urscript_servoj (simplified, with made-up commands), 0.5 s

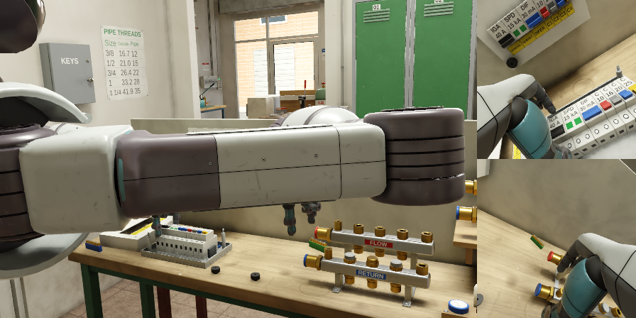R joints 112 52 -97 113 54 -69 69, 731 -182 1053, 0 -1 -100, 100 0 0, 48, tips 21 11 153, 21 105 155, 9 54 93. L joints 117 62 -115 116 44 -61 84, 700 305 960, 2 0 -100, -97 -22 -2, 48, tips 21 -11 153, 21 -104 155, 9 -54 92. Torso joints 502. Base. Camera -168 -745 1421, 75 64 -19, 64 -77 -5
right: servoj([1.9529, 0.9131, -1.6901, 1.9781, 0.9505, -1.2031, 1.2005])
right: rq_move(153)
right: set_thumb([0.021, 0.011, 0.153])
right: set_index([0.021, 0.105, 0.155])
right: set_middle([0.009, 0.054, 0.093])
left: servoj([2.0388, 1.0783, -2.0155, 2.0225, 0.7648, -1.0629, 1.4736])
left: rq_move(153)
left: set_thumb([0.021, -0.011, 0.153])
left: set_index([0.021, -0.104, 0.155])
left: set_middle([0.009, -0.054, 0.092])
set_torso([0.502])
set_base([0.000, 0.000, 0.0000])

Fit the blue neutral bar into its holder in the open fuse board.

right: servoj([1.9519, 0.9126, -1.6907, 1.9772, 0.9501, -1.2024, 1.2005])
right: set_thumb([0.022, 0.012, 0.153])
right: set_middle([0.009, 0.054, 0.092])
left: servoj([2.1355, 1.0967, -2.0035, 2.0507, 0.8675, -1.1105, 1.4110])
left: set_index([0.021, -0.105, 0.155])
left: set_middle([0.009, -0.055, 0.092])
